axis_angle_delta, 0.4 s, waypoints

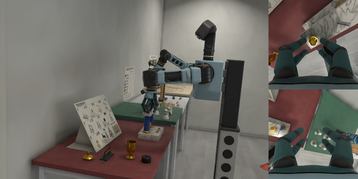R 455 -346 364, 41 -11 -91, 33 -91 25, 48, tips 19 -32 131, 19 32 131, -19 33 131, -19 -33 131. L 395 -11 195, 0 0 -100, -56 -83 0, 33, tips 19 25 131, 19 -25 131, -19 -24 131, -19 24 131. Base. Camera 57 1757 587, 25 -96 -14, -96 -26 6

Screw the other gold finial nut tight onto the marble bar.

right position: 0.0 0.0 0.0; gripper: 4.9; thumb: 0.0 0.0 0.0; index: 0.0 0.0 0.0; middle: 0.0 0.0 0.0; ring: 0.0 0.0 0.0
left position: -0.2 -1.7 0.0; rotation: 0.00 -0.01 1.00 59.5; gripper: 3.4; thumb: 0.0 0.0 0.0; index: 0.0 0.0 0.0; middle: 0.0 0.1 0.0; ring: 0.0 0.0 0.0
base: 0.0 0.0 0.0
